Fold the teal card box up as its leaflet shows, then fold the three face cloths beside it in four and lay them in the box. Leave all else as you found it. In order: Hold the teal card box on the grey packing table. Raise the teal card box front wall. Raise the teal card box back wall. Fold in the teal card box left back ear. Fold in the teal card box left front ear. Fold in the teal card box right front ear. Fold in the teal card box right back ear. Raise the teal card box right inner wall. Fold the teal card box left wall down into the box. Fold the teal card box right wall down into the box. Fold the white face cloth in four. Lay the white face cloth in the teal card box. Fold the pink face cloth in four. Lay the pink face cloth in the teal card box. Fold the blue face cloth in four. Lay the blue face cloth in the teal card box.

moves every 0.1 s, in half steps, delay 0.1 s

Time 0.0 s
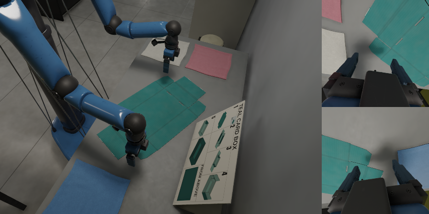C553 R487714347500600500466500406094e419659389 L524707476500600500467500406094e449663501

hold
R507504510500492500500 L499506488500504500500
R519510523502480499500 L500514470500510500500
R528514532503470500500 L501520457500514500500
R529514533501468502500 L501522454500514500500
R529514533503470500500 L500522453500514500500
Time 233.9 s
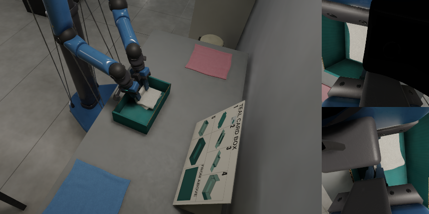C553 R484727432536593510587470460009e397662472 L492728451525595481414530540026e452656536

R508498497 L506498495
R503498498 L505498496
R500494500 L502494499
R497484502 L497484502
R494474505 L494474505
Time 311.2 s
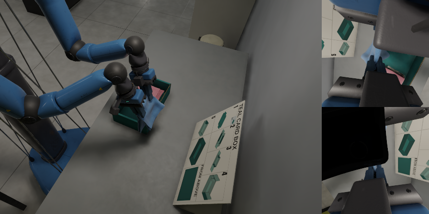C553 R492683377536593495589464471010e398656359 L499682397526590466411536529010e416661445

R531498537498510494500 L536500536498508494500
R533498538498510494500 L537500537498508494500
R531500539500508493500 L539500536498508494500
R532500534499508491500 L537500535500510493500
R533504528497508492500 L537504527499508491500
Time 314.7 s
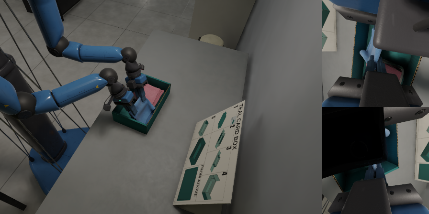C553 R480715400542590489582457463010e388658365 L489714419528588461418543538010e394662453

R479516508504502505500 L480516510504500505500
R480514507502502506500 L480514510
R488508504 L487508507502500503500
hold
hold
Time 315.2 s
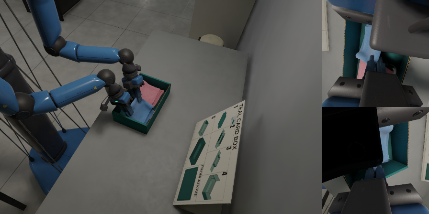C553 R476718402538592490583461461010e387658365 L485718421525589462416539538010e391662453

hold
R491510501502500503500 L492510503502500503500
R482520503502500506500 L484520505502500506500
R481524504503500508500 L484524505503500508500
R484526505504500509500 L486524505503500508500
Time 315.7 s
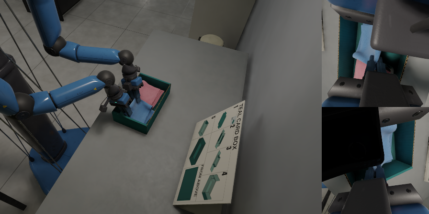C553 R474721402536593491585463461010e386659364 L483721422522590463415536539010e391662453

R485526503505500511500 L486526505504500509500
R490524503504500509500 L491524504504500509500
R494516502502500506500 L495514504505502506500
R497506500502500503500
hold
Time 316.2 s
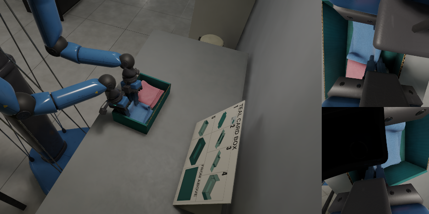C553 R471727403530595494587470460010e387658365 L480726423516593466413530540010e392662453

L500500500500500500500
hold
R500500500498500501513 L500500500501500502513
hold
R500500500501500502523 L501500502500500500523
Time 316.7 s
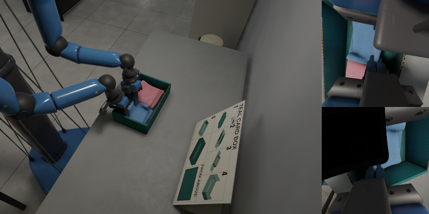C553 R471727403530595494587470460010e387658365 L480726422516593466413529540010e392662453

R502500499 L503500500
R503498498 L503498498
R504496499 L503496498
R502494499 L502494499
R498486501 L498488501
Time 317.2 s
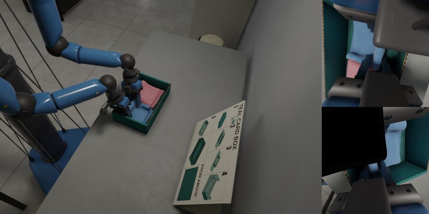C553 R472727403529595494587471460033e388658365 L481726422516593466413529540033e393662453

R494478502 L494478502
R491466504 L489464505501500502500
R486456505501500504500 L486454505501500504500
R486448505502500506500 L486448505502500506500
R489444505503500508500 L489444505503500508500
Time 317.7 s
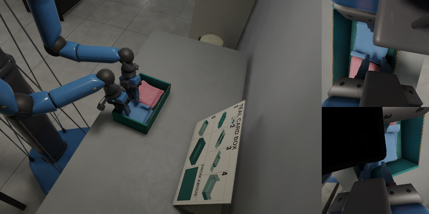C553 R470718404528596495587473460033e386659364 L478717423514593467413527540033e391662453

R495438504504500509500 L497438502504500509500
R503432500505500511500 L502434499505500511500
R503454498504500509500 L503454498504500509500
R502482499501500504500 L502482499
hold
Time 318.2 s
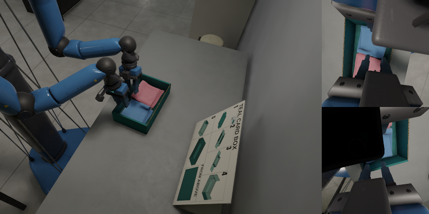C553 R469703404520598499589481459033e389658365 L478703424507595471411519541033e396662452

hold
hold
hold
R484484472498500497533 L506484525504498495533
R467468445495498494540 L510470552506496488540
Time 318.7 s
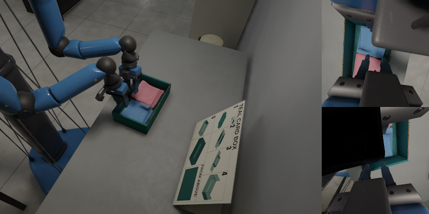C553 R468703404520598498589481459033e389658365 L478703424507595471411519541033e396662452

R458464434494498492540 L508464563509494486540
R458466432494498492540 L507468564509494486540
R461474429494498495540 L508476566507494490540
R463482425494498495529 L510484569506494491540
R465488424494498495500 L513488572506494491530
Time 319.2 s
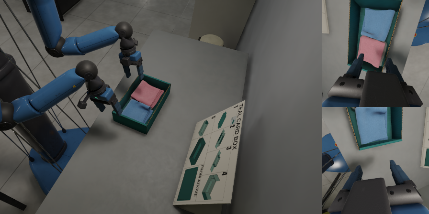C553 R457694385527596494588473462087e375662356 L481694442520595478412527538072e393662452

R467490423495498496500 L511490573504494492500
R467490423495498496500 L509488575504494492500
R465488424494496495500 L508488573506494491500
R463488425494496495500 L510488572506494491500
R465490424494498495500 L510490572506494491500
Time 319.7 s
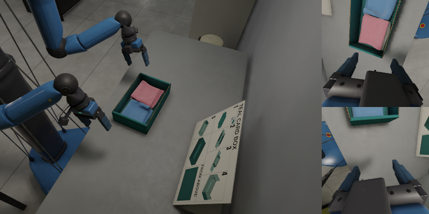C553 R448691364532594490588467466094e358662348 L484691462529594483412533534094e394662450

R467490423494498495500 L508490573505492494500
R468490429495498496500 L508490569505494494500
R481494457 L506494543504496495500
hold
R500500500499500498500
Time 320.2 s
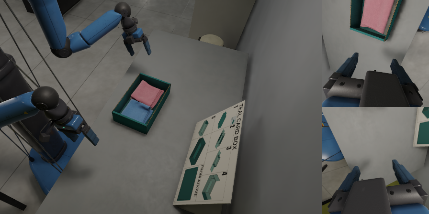C553 R440689348535593488588463469094e344660348 L486689478535593487413538531094e398662451

L502500499
hold
hold
hold
hold
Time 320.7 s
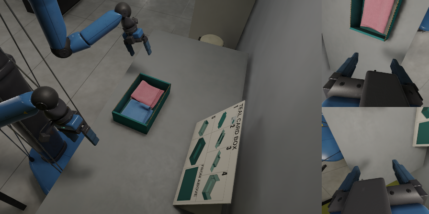C553 R440689348535593488587462469094e344660348 L486689478535593488413537531094e398662451

hold
hold
hold
hold
hold
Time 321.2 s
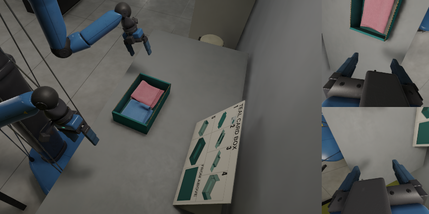C553 R440689348535593488587462469094e344660348 L486689478535593488413537531094e398662451

done
